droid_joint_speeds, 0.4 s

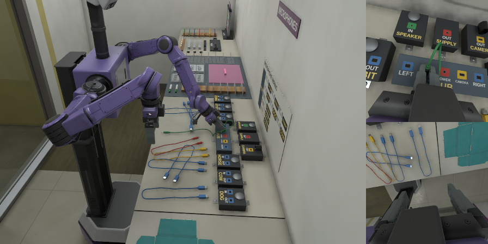R joints 78 98 129 120 -15 -147 85, 343 -429 331, 0 0 -100, 0 -100 0, 94. L joints 112 -11 24 80 -103 -34 124, 642 29 59, 66 0 -75, 0 -100 -1, 10. Torso joints 767. Base. Camera 508 -1311 951, -5 84 -54, 100 6 0

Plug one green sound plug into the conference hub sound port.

[0.00, 0.00, 0.00, 0.00, 0.01, -0.01, 0.01, 0.00, 0.05, 0.01, 0.01, 0.02, 0.05, 0.01, -0.05, 1.00, -0.001, 0.000, 0.000, 0.000]
